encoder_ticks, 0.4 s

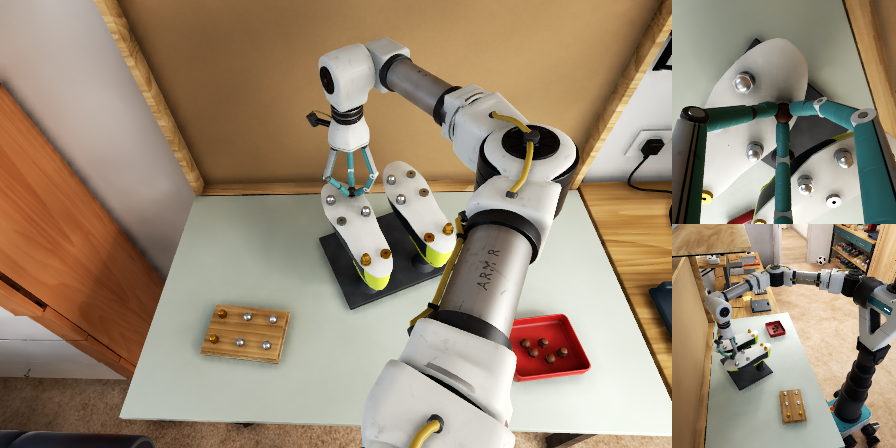R joints 92 46 -97 64 -87 84 -91, 648 -318 184, 0 0 -100, 34 -94 0, 13, tips 0 -14 199, 11 6 199, -12 5 199. Torso joints 382. Camera 39 -208 852, 61 -6 -79, -19 -98 -7
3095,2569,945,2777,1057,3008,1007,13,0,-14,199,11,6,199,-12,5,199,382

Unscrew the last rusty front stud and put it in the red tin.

3097,2570,949,2778,1056,3013,837,0,0,-4,195,-1,-3,194,3,-2,193,382
